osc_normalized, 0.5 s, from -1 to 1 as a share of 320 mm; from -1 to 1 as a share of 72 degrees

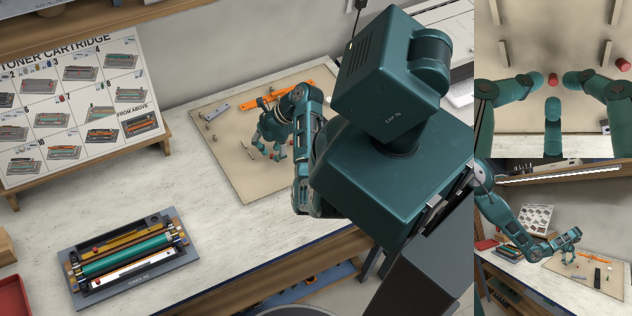R 441 -248 37, 0 0 -100, -72 -69 1, 24, tips 0 -20 152, 17 10 152, -17 10 152. Base. Camera -147 478 1252, 42 -42 -80, -68 -73 3

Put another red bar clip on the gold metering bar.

[0.002, 0.000, -0.038, 0.000, 0.000, 0.000, 0.68, 0.000, 0.000, 0.000, 0.000, 0.000, 0.000, 0.000, 0.000, 0.000, 0.000, 0.000, 0.000]
